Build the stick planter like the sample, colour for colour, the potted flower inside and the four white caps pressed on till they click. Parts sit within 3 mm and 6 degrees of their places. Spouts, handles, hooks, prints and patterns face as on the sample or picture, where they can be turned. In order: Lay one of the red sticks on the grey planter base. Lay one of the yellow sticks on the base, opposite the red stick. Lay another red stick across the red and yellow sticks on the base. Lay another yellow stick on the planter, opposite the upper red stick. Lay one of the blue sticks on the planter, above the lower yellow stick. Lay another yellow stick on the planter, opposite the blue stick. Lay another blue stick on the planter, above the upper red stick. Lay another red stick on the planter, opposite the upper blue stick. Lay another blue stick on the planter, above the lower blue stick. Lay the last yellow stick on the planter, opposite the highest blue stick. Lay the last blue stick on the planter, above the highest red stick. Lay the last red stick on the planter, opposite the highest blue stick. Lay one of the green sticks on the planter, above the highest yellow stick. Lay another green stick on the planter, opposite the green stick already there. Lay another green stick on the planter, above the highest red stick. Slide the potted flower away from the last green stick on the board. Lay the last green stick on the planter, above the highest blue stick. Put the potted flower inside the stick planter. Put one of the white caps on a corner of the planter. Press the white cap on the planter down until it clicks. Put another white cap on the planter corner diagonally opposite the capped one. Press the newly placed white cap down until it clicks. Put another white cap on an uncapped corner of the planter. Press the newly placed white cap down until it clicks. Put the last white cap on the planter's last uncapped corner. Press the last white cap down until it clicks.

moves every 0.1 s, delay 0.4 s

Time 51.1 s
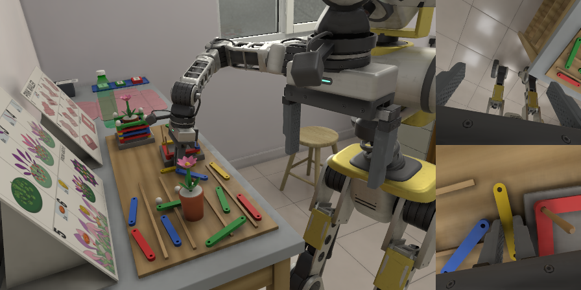C526 R464613451481598493464500593015e499546522 L533553339500600500438500578110e603506326

R499463503500467499500
R497467505500464500500
R497470508500464500500
R495473512500464500500
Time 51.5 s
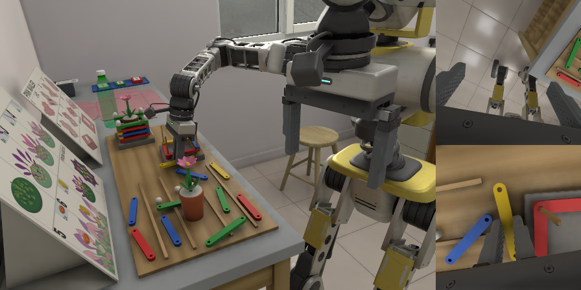C526 R464606451482598491454500589015e500546524 L533553339500600500438500578110e603506326

R492478517500464500500
R489484522500463500500
R487491527500463501500
R487500528501466501500
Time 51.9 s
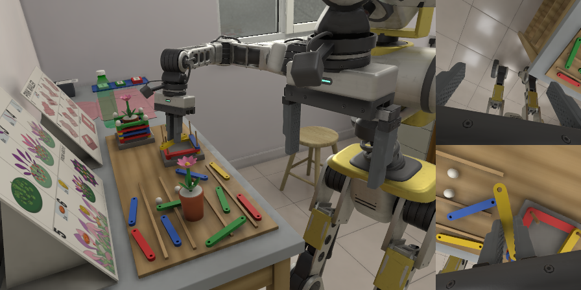C526 R463591454489598483416500554015e503546526 L533553339500600500438500578110e603506326

R489508526501470500500
R492509519500478500500
R496505509
hold
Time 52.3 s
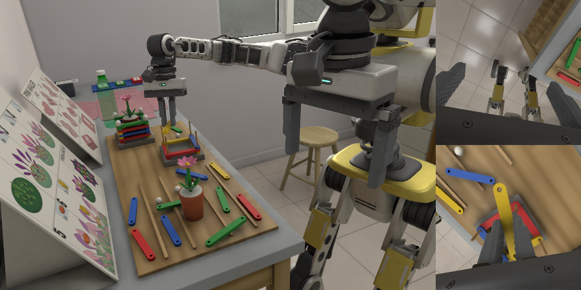C526 R459583463500598479400500503015e505546528 L533553339500600500438500578110e603506326

hold
R500500499500499500500
hold
R497502499
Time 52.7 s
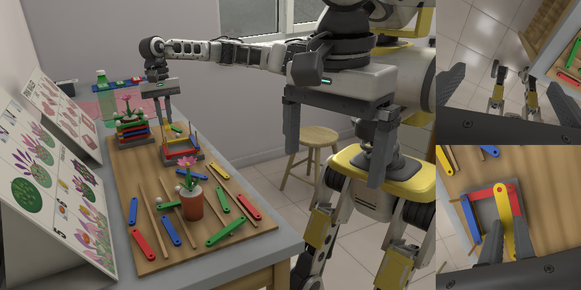C526 R456586471506598480404500472015e506547529 L533553339500600500438500578110e603506326

R492506497
R491508497
R495508499
R499507500
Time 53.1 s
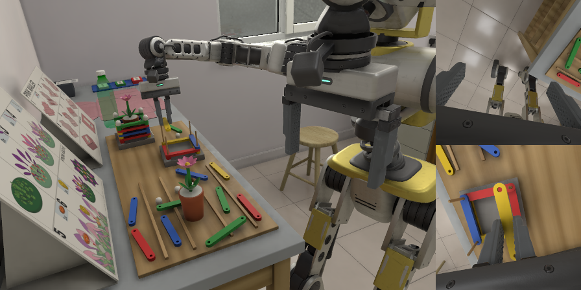C526 R456586471506598481404500471015e506547528 L533553339500600500438500578110e603506326

R501507500
R500510500
R500515500
R500521500
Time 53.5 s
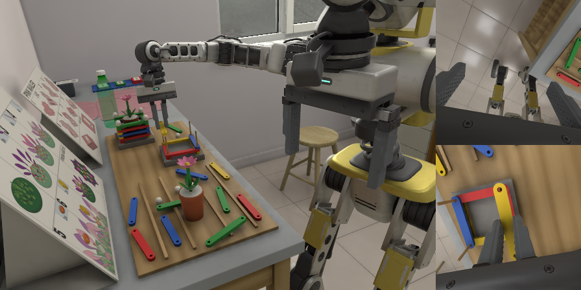C526 R453589470506598481404500471015e504546527 L533553339500600500438500578110e603506326

R500526500
R500524500
R500518500
R500510500
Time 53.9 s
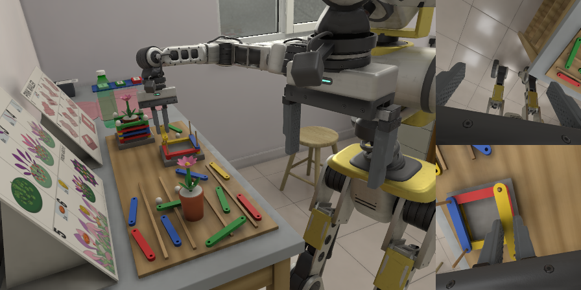C526 R453594470506598481404500471015e505547527 L533553339500600500438500578110e603506326

hold
hold
hold
R500500500501500500510
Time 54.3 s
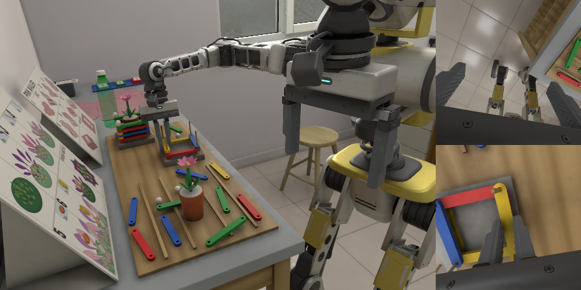C526 R453603470506598481404500471015e505547528 L533553339500600500438500578110e603506326

R500500500501500500507
R500500500500500500500
hold
R500493500501499500500
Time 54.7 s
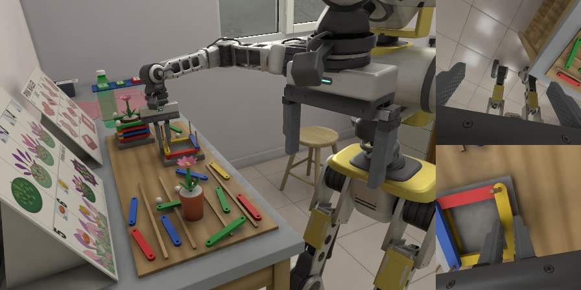C526 R453604470506598481404500471015e505548528 L533553339500600500438500578110e603506326

R501479500502496501500
R504467495505489503500
R510461487509480505500
R516468477512474507500
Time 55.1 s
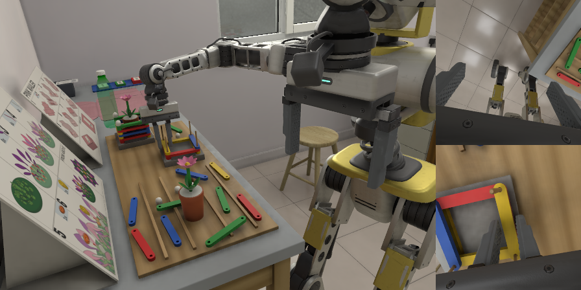C526 R453604470506598481404500471022e505547528 L533553339500600500438500578110e603506326

R522485469513472508500
R525501464512472510500
R525512462511472511500e483490476
R525520462508476509500
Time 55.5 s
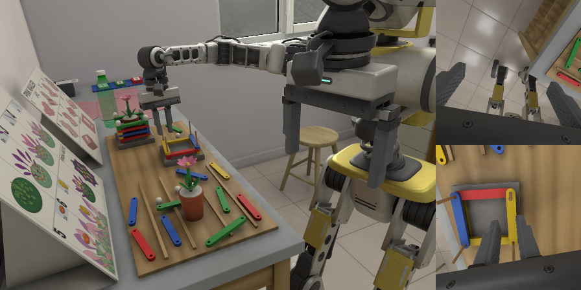C526 R456590466503600492413499451022e502546525 L533553339500600500438500578110e603506326

R525525462504484506500
R522529469502492503500
R514529480
R506521491
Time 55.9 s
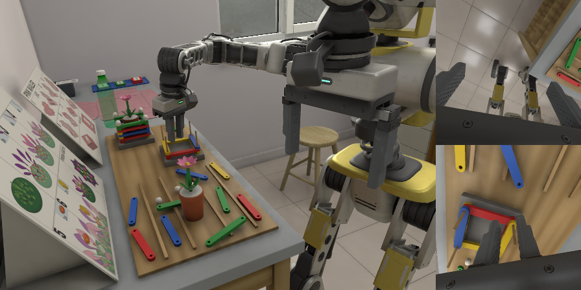C526 R466591451488599509440500420022e494542516 L533553339500600500438500578110e603506326

R502510498
hold
hold
hold
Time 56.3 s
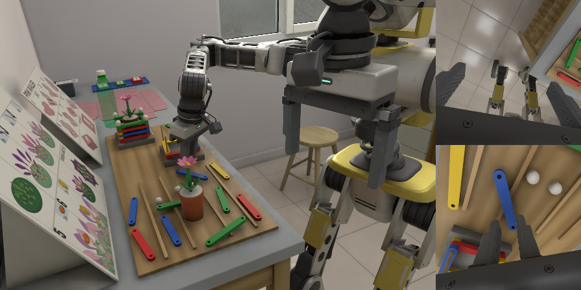C526 R474603439483598511449501414022e488542505 L533553339500600500438500578110e603506326

R500508500
R500516500
R500517500
R500513500
R500507500
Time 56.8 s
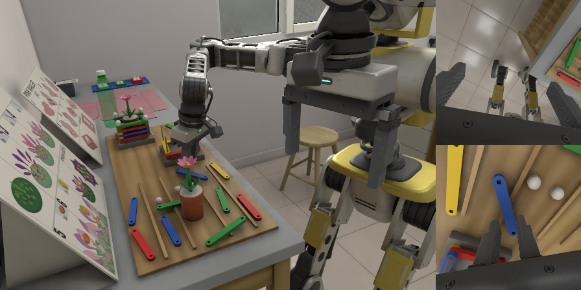C526 R474604439483598510449500414022e488542505 L533553339500600500438500578110e603506326

hold
hold
R500500500500500500490
hold
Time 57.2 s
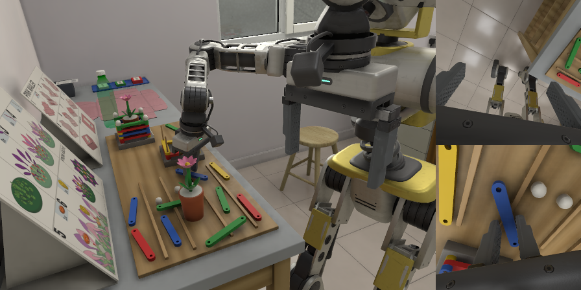C526 R474611439483598510449500414022e487544504 L533553339500600500438500578110e603506326

hold
hold
R500499500
R500496500
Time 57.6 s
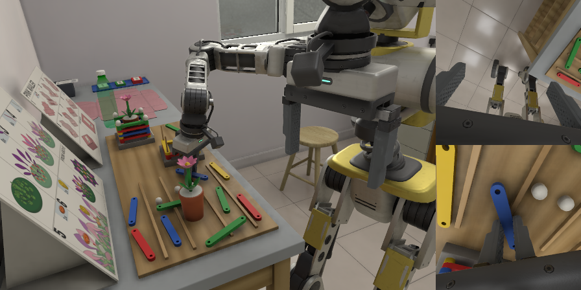C526 R474611439483598510449500414014e487544504 L533553339500600500438500578110e603506326

R499491501500498500500
R497480508500490500500
R494469516500481500500
R492468522500473500500
R491472524500469500500
R491475524500468500500
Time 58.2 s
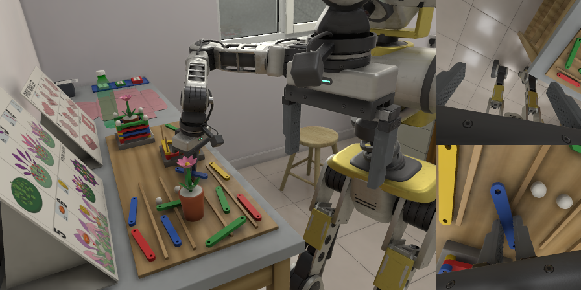C526 R474609439483598510450500413015e487544505 L533553339500600500438500578110e603506326

R491476524500468500500
R493478523501472500500
R494481520501478500500
R496489511501488500500
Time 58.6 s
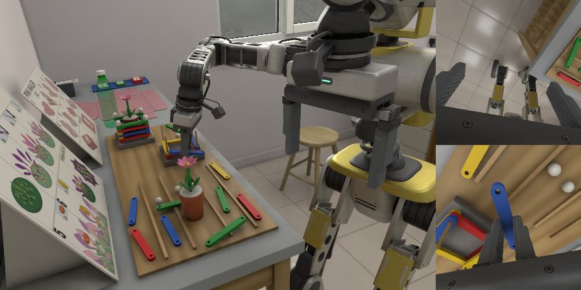C526 R471597447480598503485500401015e495544517 L533553339500600500438500578110e603506326

R498496504500496500500
hold
hold
R497504507
